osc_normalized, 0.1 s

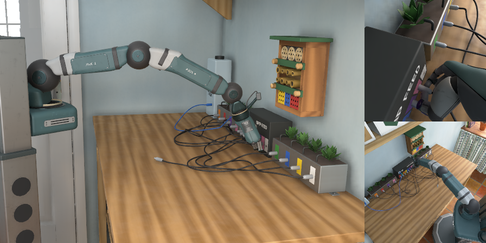R 667 -490 32, 70 18 -69, -41 -70 -59, 2, tips 17 36 105, 18 61 108, 6 45 63. Base. Camera -629 -1430 479, 67 71 -22, 73 -69 2

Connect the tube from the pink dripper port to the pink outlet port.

[0.000, 0.000, 0.000, 0.000, 0.000, 0.000, 0.65, -0.007, -0.081, 0.012, -0.009, 0.077, -0.001, 0.000, -0.006, 0.032, 0.000, 0.000, 0.000]
